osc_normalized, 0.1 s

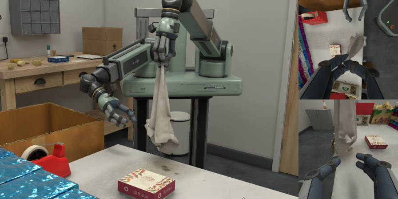R 546 -308 879, 65 62 -45, 71 -70 6, 36, tips 0 -27 146, 12 27 147, -12 26 147. L 643 -199 1105, 19 -14 -97, -62 75 -23, 0, tips 0 -1 142, 12 -4 147, -12 4 142. Camera 1799 -410 1259, -96 14 -23, 14 99 2

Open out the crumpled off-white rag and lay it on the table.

[0.002, -0.001, 0.003, -0.010, 0.007, 0.029, 0.42, 0.000, 0.000, 0.000, 0.000, 0.000, 0.000, 0.000, 0.000, 0.000, -0.006, 0.003, 0.000, 0.022, -0.008, -0.111, 1.00, 0.000, 0.000, 0.000, 0.000, 0.000, 0.000, 0.000, 0.000, 0.000]
